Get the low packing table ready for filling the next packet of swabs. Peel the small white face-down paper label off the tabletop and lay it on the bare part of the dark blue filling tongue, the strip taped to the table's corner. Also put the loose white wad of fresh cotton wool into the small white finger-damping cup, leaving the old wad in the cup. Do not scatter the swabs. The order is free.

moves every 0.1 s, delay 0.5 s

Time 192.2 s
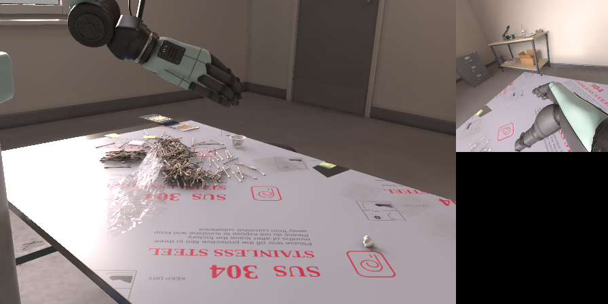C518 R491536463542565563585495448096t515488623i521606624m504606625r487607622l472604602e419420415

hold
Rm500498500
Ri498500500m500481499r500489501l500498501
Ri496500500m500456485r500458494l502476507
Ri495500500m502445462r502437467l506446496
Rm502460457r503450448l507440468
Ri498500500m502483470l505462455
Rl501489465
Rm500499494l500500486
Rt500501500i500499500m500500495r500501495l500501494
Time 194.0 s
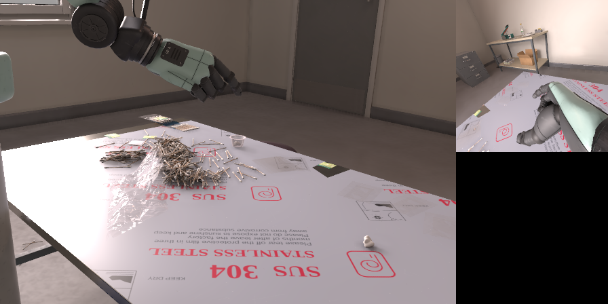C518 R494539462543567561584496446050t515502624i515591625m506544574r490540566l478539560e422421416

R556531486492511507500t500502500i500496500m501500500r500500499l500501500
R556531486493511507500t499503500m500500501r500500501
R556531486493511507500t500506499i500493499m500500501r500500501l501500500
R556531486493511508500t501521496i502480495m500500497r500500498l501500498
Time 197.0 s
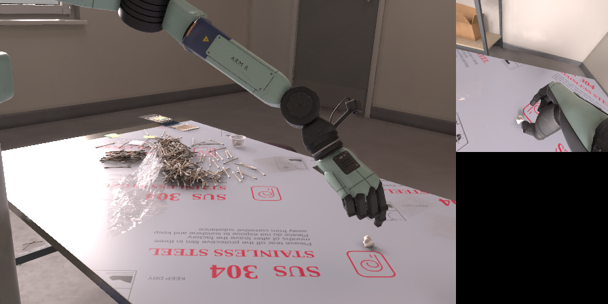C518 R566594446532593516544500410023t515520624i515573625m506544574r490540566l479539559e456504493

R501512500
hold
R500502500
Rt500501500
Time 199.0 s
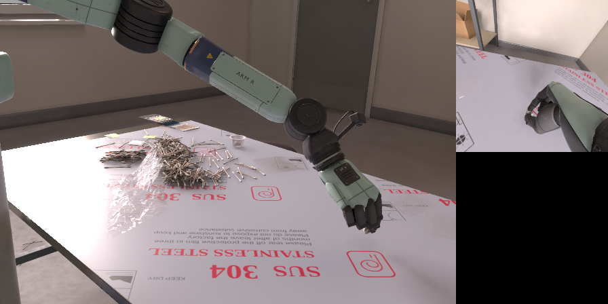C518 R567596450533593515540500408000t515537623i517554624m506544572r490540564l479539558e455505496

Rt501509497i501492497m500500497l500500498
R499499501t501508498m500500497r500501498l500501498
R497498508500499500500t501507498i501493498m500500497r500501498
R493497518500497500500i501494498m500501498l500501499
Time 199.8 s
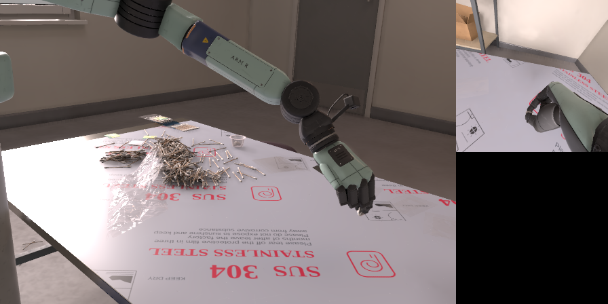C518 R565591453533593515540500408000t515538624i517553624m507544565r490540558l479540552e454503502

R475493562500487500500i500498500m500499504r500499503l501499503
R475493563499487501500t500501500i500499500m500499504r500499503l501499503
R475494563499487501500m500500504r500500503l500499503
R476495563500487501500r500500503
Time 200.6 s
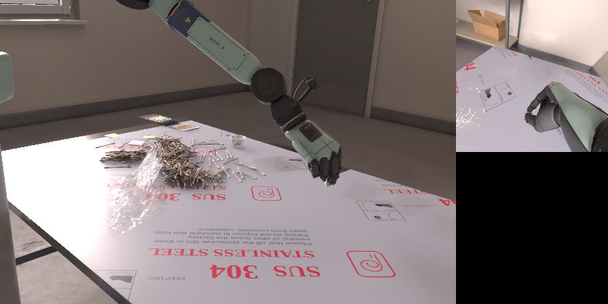C518 R553587487529593521560500420000t515537624i516555626m507544568r490541561l479540555e445485526

R475497563500487501500m500500501r500499501l500499501
R476498564500487501500
R475499563501487501500
R476500564501487500500
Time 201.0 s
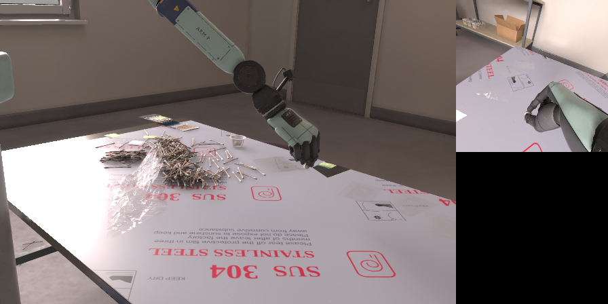C518 R545585509525594525572499430000t515537624i516555626m507544571r490541563l479540557e438477534

R476500563501487500500
R475501564500487500500
R476501563500487500500t500501500
R475503564500487500500r500500501
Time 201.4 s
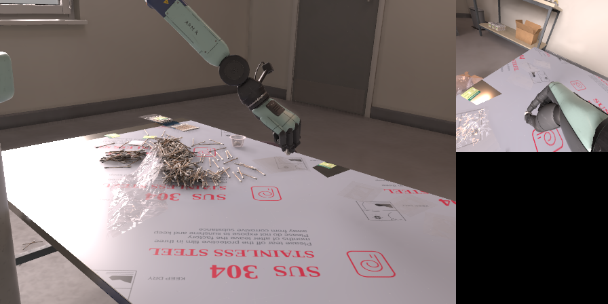C518 R537585531520594528581500442000t515537624i516555626m507544572r490540564l478539558e431473541

R476503563500487500500
R475503564500487500500
R476503564500487500500
R476504563500487500500
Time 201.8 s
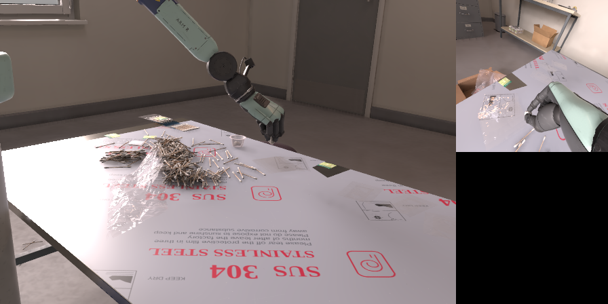C518 R529584553516594532589500455000t515537624i516555626m507544572r490540564l478539558e424472547

R477505560500488500500
R479505555500489500500
R483505543500491500500
R489503530501494500500
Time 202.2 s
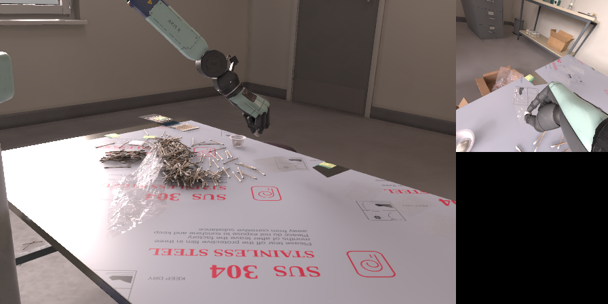C518 R521586575511594533595500469000t515536625i516555626m507544572r490540565l478539558e416476552

R493502516
hold
hold
hold
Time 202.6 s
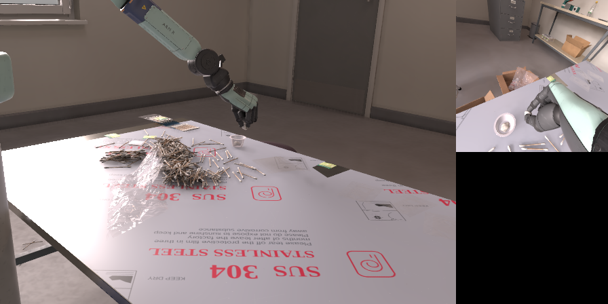C518 R514587595506594534599500483000t515536625i516555626m507544572r490540565l478539558e410482555

R500505502
R499511504500499500500
R498518505e496523499
R497520504e496525499
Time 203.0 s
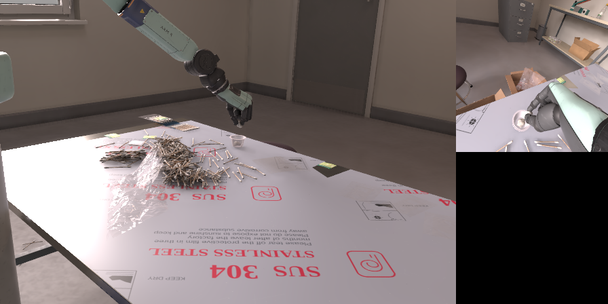C518 R511588601505594535599500487000t515536625i516555626m507544572r490540565l478539558e410483556

R497519504e496523498
R498515502
R500510501
hold
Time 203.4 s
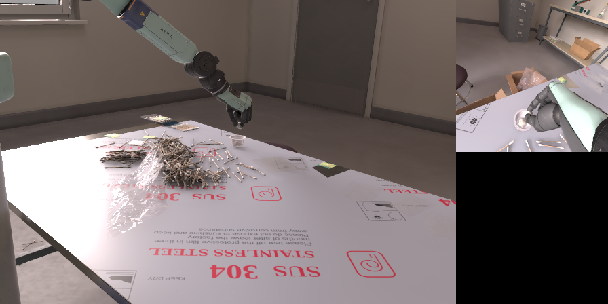C518 R511591602504594535599500488000t515536625i516555626m507544572r490540565l478539558e410487555

hold
R500500499
hold
hold
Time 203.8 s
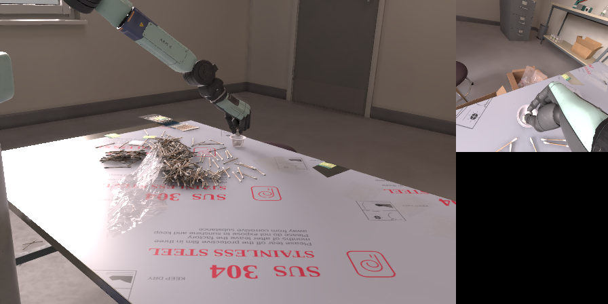C518 R510596603504594535599500488000t515536625i516555626m507544572r490540565l478539558e409493555

Ri500499500
Rt500497501i499506502m500500501
Rt499482503i498523503
Rt500466501i499533501l501500501
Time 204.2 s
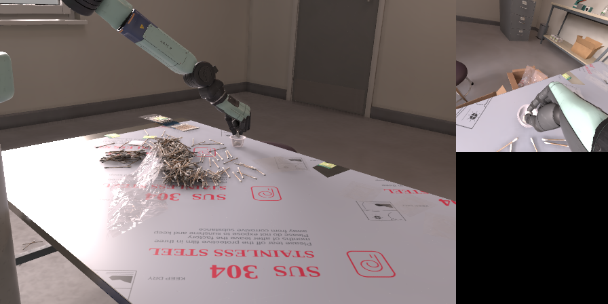C518 R510597603504594535599500488000t515536625i516555626m507544572r490540565l478539558e409494555

Rt501463499i500535498m500500501r500500501
Rt501472497i500529495
Rt501482496i501517496
hold
hold
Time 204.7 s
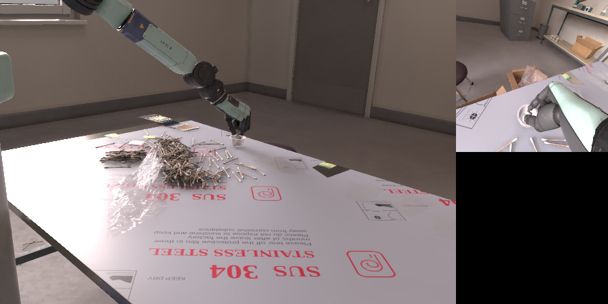C518 R510597603504594535599500488016t514526627i514570629m507544573r490540565l478539558e409494555

hold
hold
hold
hold
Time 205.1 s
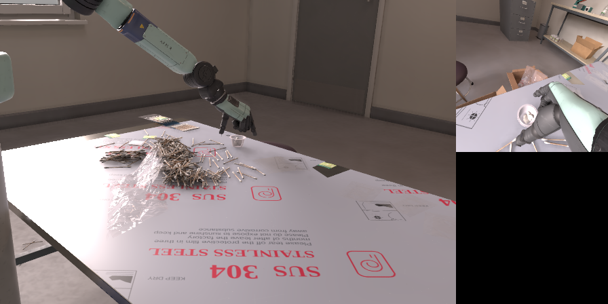C518 R510597603504594535599500488068t516491624i515604624m507544574r490540566l479539559e409494555

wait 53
R495492500499496499500t499515501i499489501
R489485499498491498500t499517499
R480477499497485496500t500515496i500488499
R472476498497481495500t500511490i500488489
R464479499497479495500t501511485i501485483
R459483500497478495500t500505491i501489485
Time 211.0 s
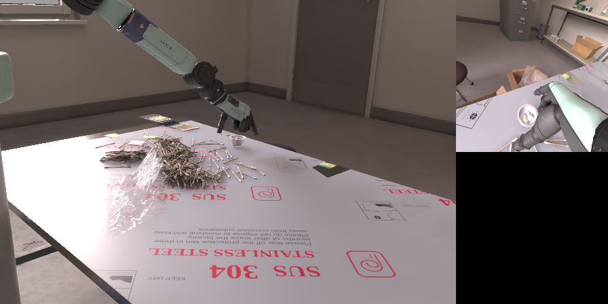C518 R510596603504594535599500489066t516491624i515602625m507544574r490540566l479539559e409493555

R454489501497477495500t500506492i500497492
R452494501497477495500t500502499i500500501
R451498500497477495500t501508497i501495499m500500498r500500498l500501499
R450500500497478495500t500501500i501496499m499500500r500500499l500501500
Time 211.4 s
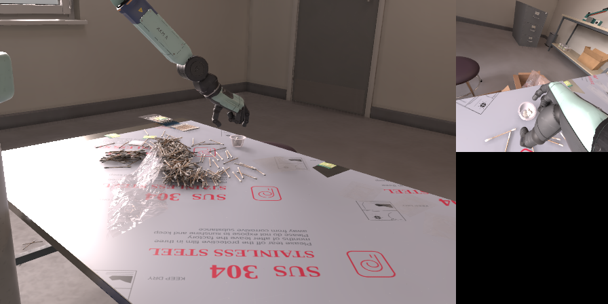C518 R504590602503594533600495505039t515510617i515584619m507544574r490540566l479539559e413477554

R450500498497478495500t500507499i501492496m500500498r500501498l500500498
R450500498497478495500t500498499i500503500m500500501r500500501l500500501
R451500498497478495500i499504501
R451501498497478495500
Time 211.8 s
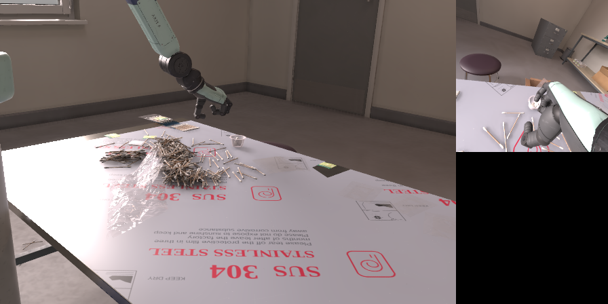C518 R486586602501596529593489534028t516517608i516577609m507544574r490540566l479539559e425458544

R452503499497478495500
R452505498497478495500
R453508498497478495500
R454511498497478495500
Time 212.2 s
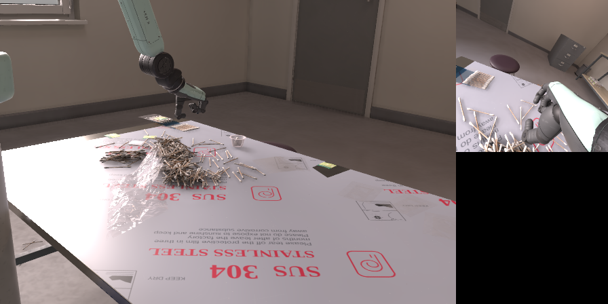C518 R471586602501597526582485555023t516520607i517573607m506544573r490540565l479539559e426454542

R455515499497478495500
R457518499497478495500
R458521498497478495500
R461523498497479495500
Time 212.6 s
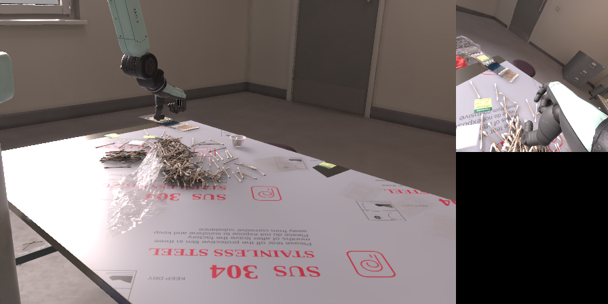C518 R452587602501598521562483577027t517518606i516576608m506544574r490540566l479539560e424451543

R467521499497482496500
R476518499498486497500
R486510500
hold
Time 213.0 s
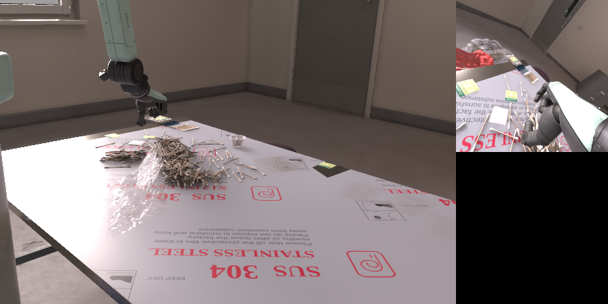C518 R437593602502598518538483591027t517518606i516576608m506544574r490540566l479539560e421454546

R499501500500499500500
R500500500
hold
R500501501
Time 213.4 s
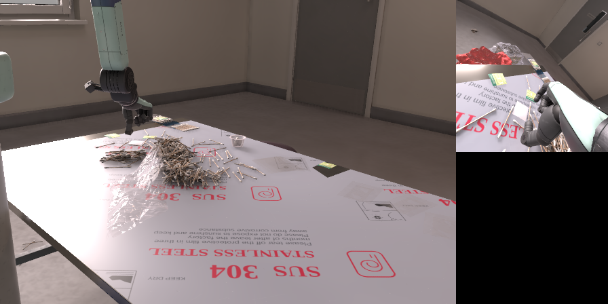C518 R428599601503599515520484597027t517518606i516576608m506544574r490540566l479539560e419459549

R502505506498500500500
R503510513496500501500
R504515520494500501500
R505518524493500501500
R505519523494500501500
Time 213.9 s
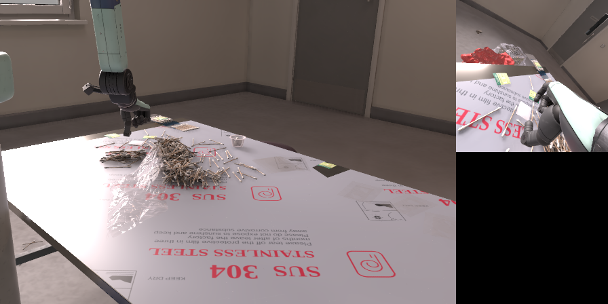C518 R427599602503599516520484597027t517518606i516576608m506544574r490540566l479539560e419460549

R504517519495500501500
R503515512
R502513508
R501508508
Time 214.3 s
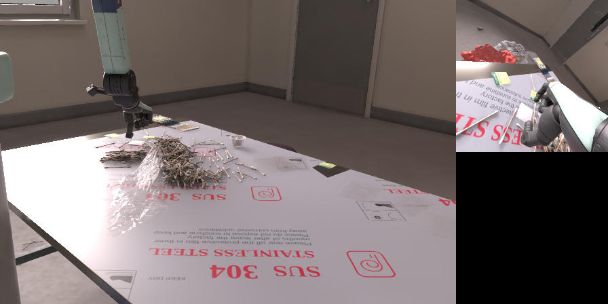C518 R429604607502600510520490598027t517518606i516576608m506544574r490540566l479539560e419464550

R501504510
R500501512
R500501511
R500496507
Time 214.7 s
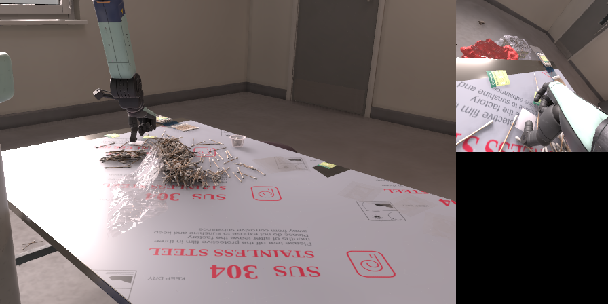C518 R430609612501600505520495598027t517518606i516576608m506544574r490540566l479539560e419469550

R500491502
R499489493498500500500
R498490486497500500500
R497494482496500501500
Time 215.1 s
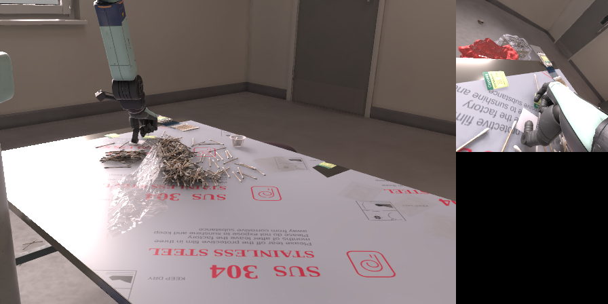C518 R430610615501600505520495598027t516518606i516576608m506544574r490540566l479539560e419472551

R497497483496500501500
R498499489
R499500494
hold
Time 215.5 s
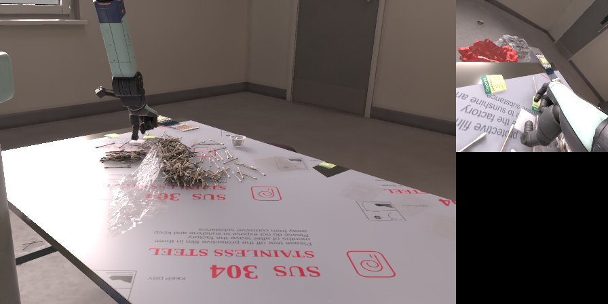C518 R430607614501600504520496598027t516518606i516576608m506544574r490540566l479539560e418468551

hold
hold
R500505503
R499510504
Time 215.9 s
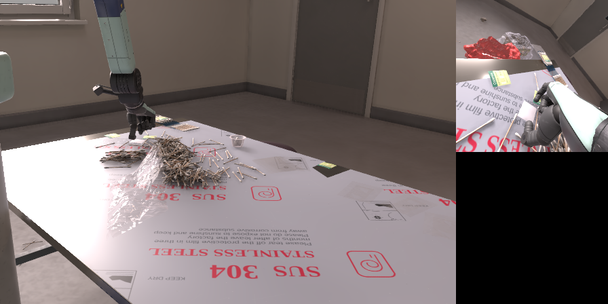C518 R429607610500600500520500598027t516518606i516576608m506544574r490540566l479539560e419466550

R499514504
R499513502
R500508502
hold
hold
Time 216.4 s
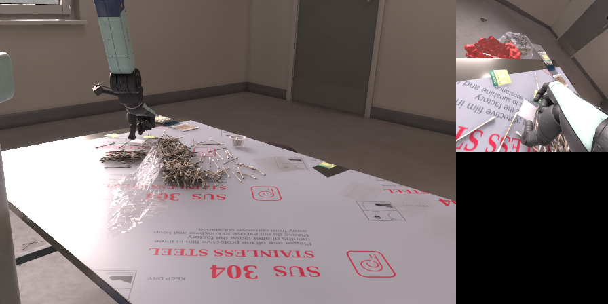C518 R429607610500600500520500598027t516518606i516576608m506544574r490540566l479539560e419467550

hold
Rt500505500i500496501
hold
Ri500495500
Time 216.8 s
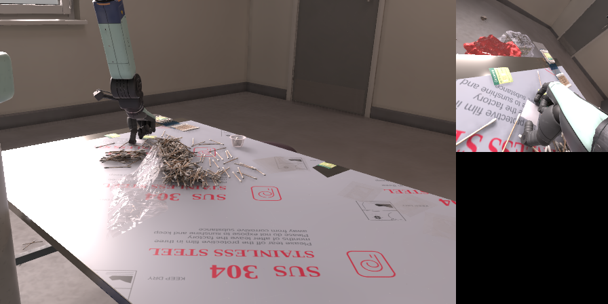C518 R429611611500600500520500598027t516518606i516576607m506544574r490540566l479539560e419470551

Ri501495500
hold
Ri500497501
Ri500498500l500500499
Rt500503499i500496499m500500497r500500497l500500497
Rt501503499
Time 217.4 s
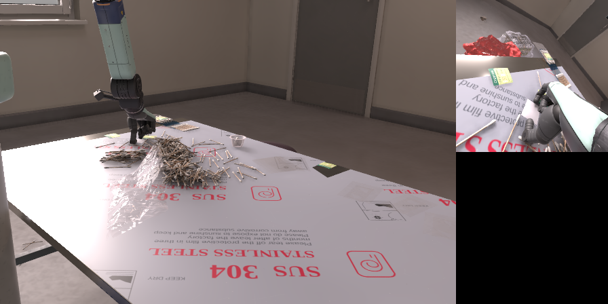C518 R429611611500600500520500598020t516522606i517572607m506544574r490540566l479539560e418470551

R500502499t501503500m500500497r500500497
Rt501503500i500497500m500500497r500500497l501501498
Rm500500497l501501498
R500501500m500500497r500500497l501501498
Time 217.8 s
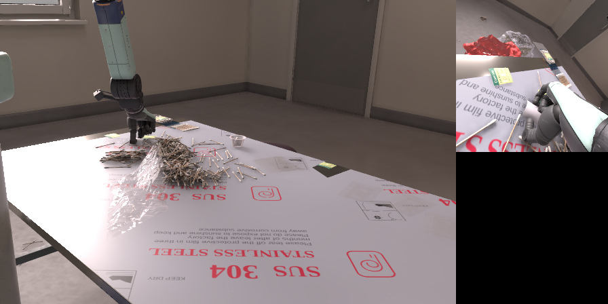C518 R429611611500600500520500598018t516523606i517568607m506544574r490540566l479539559e418470551

R500499500i500499501m500500497r500501498l500500498
R500498500t500500501m500500499l500500499
R500496499m500500501r500501501l500500501
R500494500m500500503l500499502
R500492500m500500503r500500503l500499502
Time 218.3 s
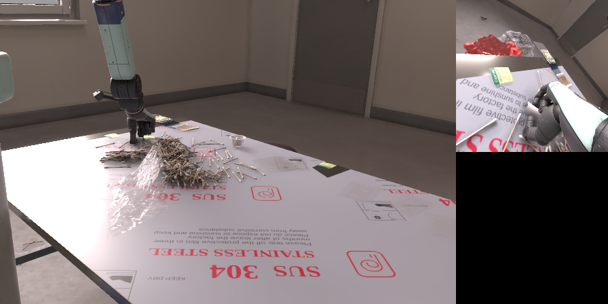C518 R429611611500600500520500598011t517527605i518563606m506544568r490540561l479540555e418470551

R500490500m500500503l500499502
R500488500r500500502
R500488500m500500502l501500501
R500489500r500500502l501500501
